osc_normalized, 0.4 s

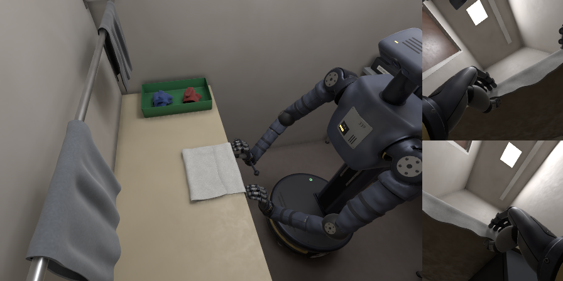R 534 -150 765, 89 20 40, -41 -2 91, 30, tips 15 21 125, 21 66 126, 4 66 125, -13 67 122, -28 90 109. L 522 67 758, 91 -11 40, 41 2 -91, 26, tips 15 -24 124, 21 -65 125, 4 -66 125, -13 -67 122, -28 -68 109. Base. Camera 741 494 1636, -10 -64 -76, -99 14 0

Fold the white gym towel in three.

[0.000, 0.000, 0.000, 0.000, 0.000, 0.000, 0.71, 0.001, 0.036, 0.000, 0.000, -0.048, 0.001, 0.000, -0.040, 0.001, 0.000, -0.047, 0.000, 0.000, 0.000, 0.000, 0.000, 0.000, 0.000, 0.000, 0.000, 0.000, 0.73, 0.001, -0.028, 0.000, 0.000, 0.038, 0.000, 0.000, 0.040, 0.000, 0.000, 0.049, 0.000, 0.005, 0.048, 0.000, 0.000, 0.000, 0.000]
